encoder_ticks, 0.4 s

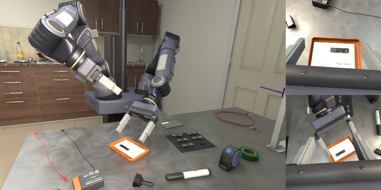R joints 22 31 -8 70 35 87 67, 523 -317 225, 16 76 -63, 98 -21 -1, 70. L joints -32 70 0 69 50 21 87, 555 -270 65, 23 -74 -64, -97 -24 -7, 104. Torso joints 472. Camera 1005 -535 342, -80 55 -26, 56 83 4
2298,2396,1955,2849,2445,3038,2808,70,1681,2845,2054,2827,2619,2283,3038,104,472

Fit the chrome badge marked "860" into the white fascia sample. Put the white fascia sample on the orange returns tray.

2298,2396,1955,2848,2445,3039,2808,70,1709,2724,2057,2946,2615,2297,3020,110,472
